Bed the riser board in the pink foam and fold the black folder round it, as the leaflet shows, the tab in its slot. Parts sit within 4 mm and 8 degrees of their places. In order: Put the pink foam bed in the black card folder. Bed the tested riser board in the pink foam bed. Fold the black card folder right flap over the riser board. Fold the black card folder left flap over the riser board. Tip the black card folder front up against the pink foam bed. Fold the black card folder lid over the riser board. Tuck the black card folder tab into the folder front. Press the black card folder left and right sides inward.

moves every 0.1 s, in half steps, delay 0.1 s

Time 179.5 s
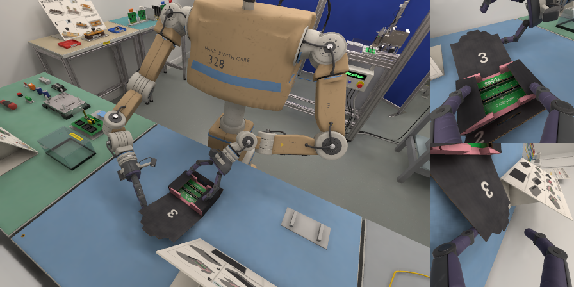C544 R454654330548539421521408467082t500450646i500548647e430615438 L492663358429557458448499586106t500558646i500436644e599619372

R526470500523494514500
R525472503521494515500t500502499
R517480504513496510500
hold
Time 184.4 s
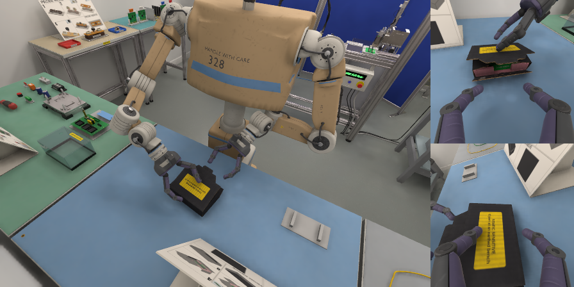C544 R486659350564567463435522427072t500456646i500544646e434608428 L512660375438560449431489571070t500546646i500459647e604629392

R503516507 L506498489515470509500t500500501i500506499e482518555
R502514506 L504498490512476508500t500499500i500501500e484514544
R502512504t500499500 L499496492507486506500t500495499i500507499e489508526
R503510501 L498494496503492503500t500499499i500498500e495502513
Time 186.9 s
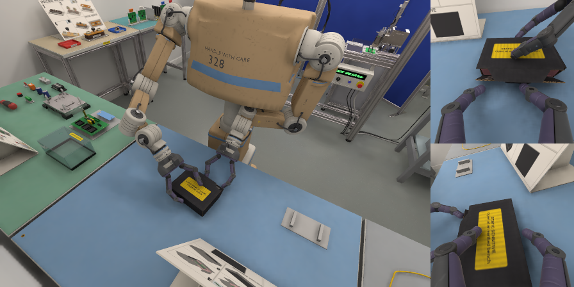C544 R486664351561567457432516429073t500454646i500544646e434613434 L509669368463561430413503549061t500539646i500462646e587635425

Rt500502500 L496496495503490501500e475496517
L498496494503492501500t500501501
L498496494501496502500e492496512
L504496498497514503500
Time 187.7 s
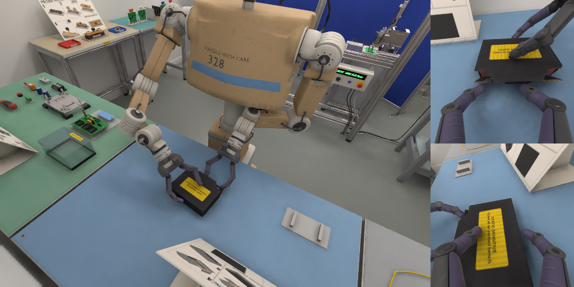C544 R486664351561567457432516429072t500455646i500544646e434613434 L509669368453560435419500559062t500539647i500461646e595635425

L510480498526524537500
L509486496522516526500t500499499
hold
L501494502
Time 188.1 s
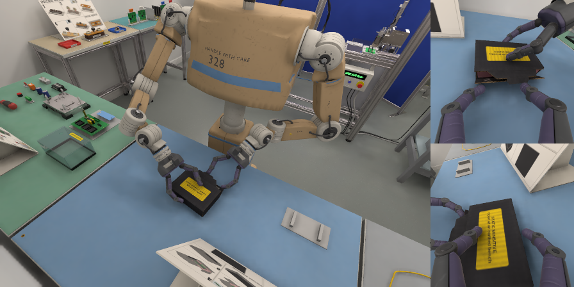C544 R487663351561567457432516429072t500456646i500544646e434613434 L510667368432557454432476569062t500540647i500461646e615630410

hold
Rt500501500 Lt500499500
hold
hold
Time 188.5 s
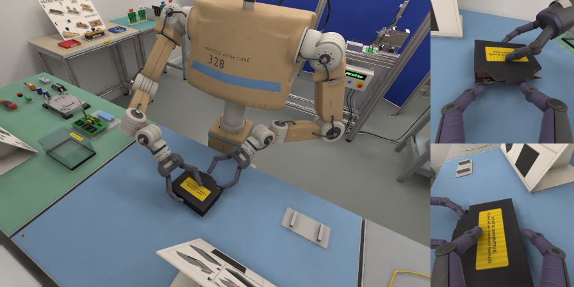C544 R487664351561567457432516429072t500455646i500544646e434613434 L510666368431557455433475570061t500539646i500461646e616630409

hold
hold
R502510504 L499490492510504513500
R501508502498496505500 L495484483518510527500
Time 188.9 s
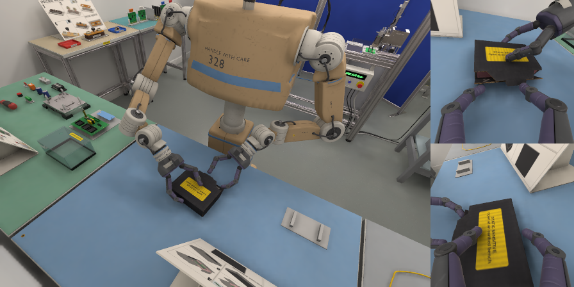C544 R487664351561567457432516429072t500455646i500544646e434614434 L510666368431557455433474570061t500539646i500461646e616630409

Rt500500501 L496486480516512522500
L493490483506510510500
Rt500501501 L489496489493506494500i500500501
L489500494482504482500e476510490
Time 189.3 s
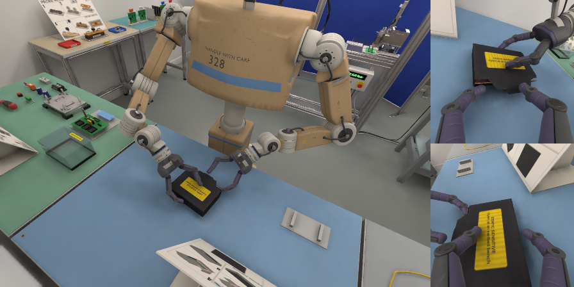C544 R487664351561567458433516428073t500454646i500544646e434613433 L509664365422551464442460571060t500539646i500462646e621626400

L488504498477500475500i500499501
L489504500477496477500i500499501
Rt500501500 L491504499480492478500
L491506499481490480500i500498501
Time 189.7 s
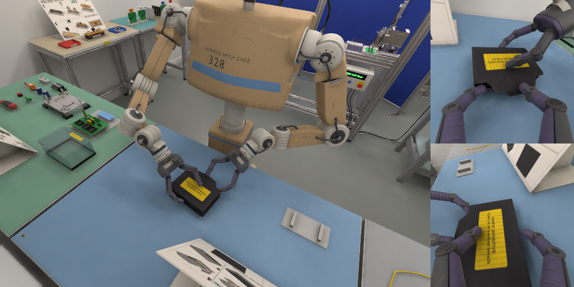C544 R487663351561567458433516428072t500455646i500544646e434613433 L508665364430557457437479575059t500538646i500463646e615629402

L491506499484490483500
L491506499486488486500t500501501
L493506499488486488500i500497501
L494506500491484489500
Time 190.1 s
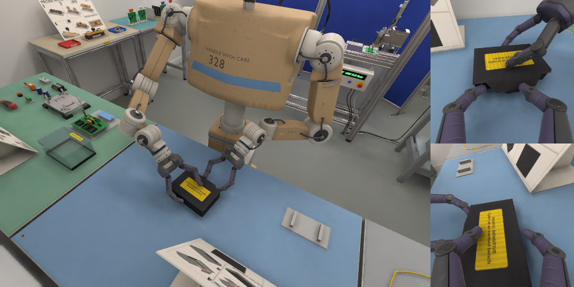C544 R487663351561567458433516428072t500456646i500544646e434613433 L507666364440559445430495571058t500538646i500463647e605633410

L496508502489484489500
L499508503488486488500t500502500i500496500
L500506500492490490500
Rt500500501 L500502500i500499499
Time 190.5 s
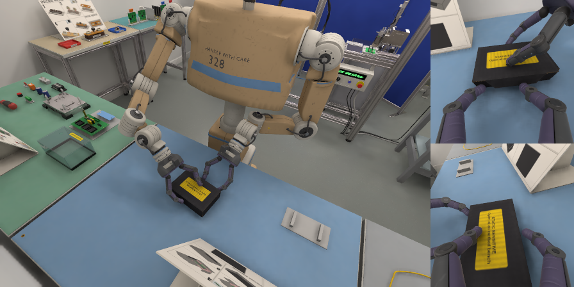C544 R487663351561567457433516428072t500455646i500544646e434613433 L506668364451559436423505564062t500539646i500461647e595635417

Li500502499
hold
R502508506500500504500 L501498502500498500500
R500506504506502500500 L501500502500496500500t500499500
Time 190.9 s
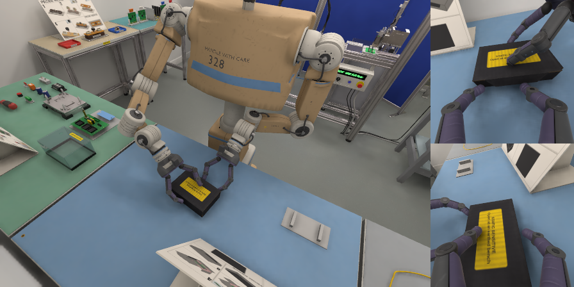C544 R486663351561567457433516428072t500455646i500544646e434613433 L506668364453559434422507562063t500540646i500461646e593635419

R500504504511502495500 L502500504500492500500
R502500506509502496500 L504500505502488499500
R503498507506500498500 L502498506502486499500
R506496508504500498500t500500499 L502496506500488500500
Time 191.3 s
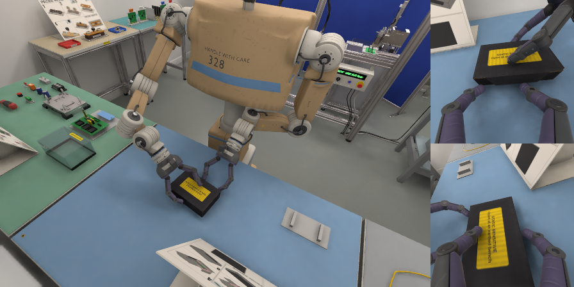C544 R486664351563567461432523430072t500456647i500544646e435612431 L507669365456559432419507558062t500540646i500461646e590635421

R506496508504500498500 L502494506500490500500t500499500
R504496505504500498500i500497500 L503494503
R502496504506500498500 L501492502502496499500e490498496
R501496502505500496500i500494500 L502492499503498501500
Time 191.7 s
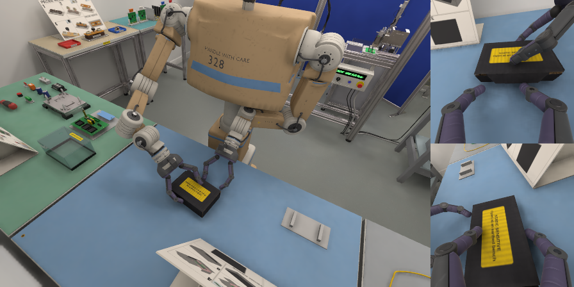C544 R487664352564567463432526431076t500456646i500548646e435611431 L507668366460559430416506553061t500539646i500461646e587635424

R501494502505500496500 L500494500503500503500
R503494501505500496500i500493500 L502494499504500505500
R503496501506500498500 L502494499
R503496501506500498500i500492500 L502494499502500504500
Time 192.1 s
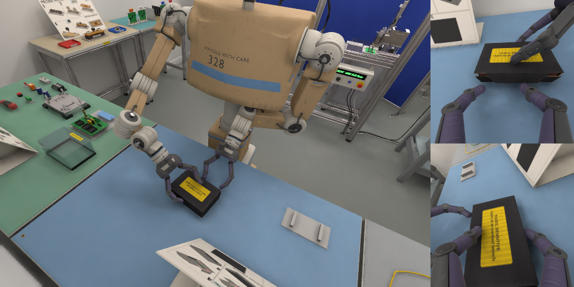C544 R487663352566567465433530432075t500456646i500548646e435609429 L507667366460561432415503553061t500539646i500461646e587635423

R503494503505500496500 L500494500t500499501
R503496503i500492500
Ri500491500
hold
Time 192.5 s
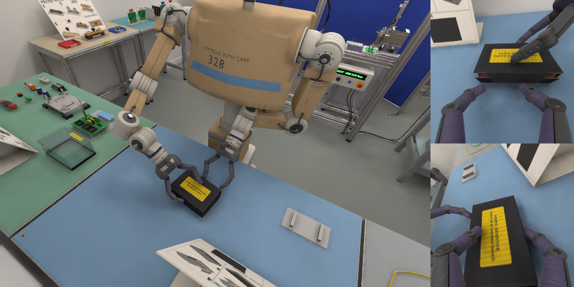C544 R487663352567566467434533433075t500456646i500547646e436608427 L507667366459561432416502553060t500538646i500461646e588635423

hold
Ri500491500 Lt500501500
hold
Ri500491500
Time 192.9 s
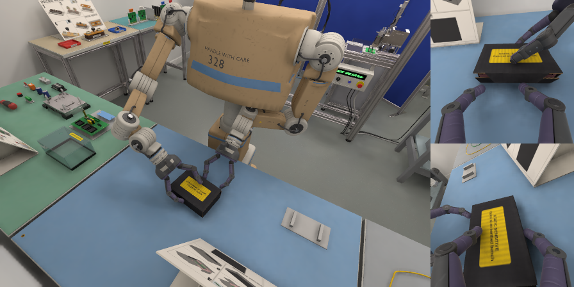C544 R487663352567566467434533433074t500456646i500546646e436608427 L507667366459561432416502553060t500538647i500461646e588635423

Ri500491500 Lt500501499
hold
hold
hold
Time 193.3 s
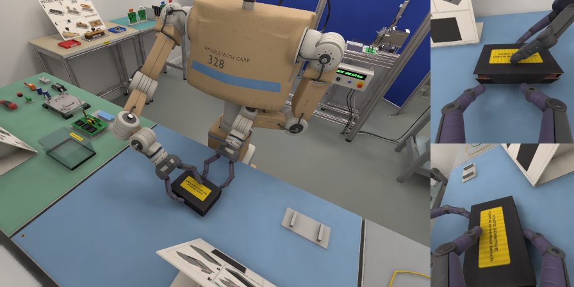C544 R487663352567566467434534433072t500456646i500544647e436608427 L507667366459561432416502554061t500539646i500461646e588635423

R502498504499500503500 L499498498500496500500
R502498506495500504500 L498500496500494500500
R502498506495500504500 L496500495500494500500
R504498505494500502500 L496502495499494498500t500500501
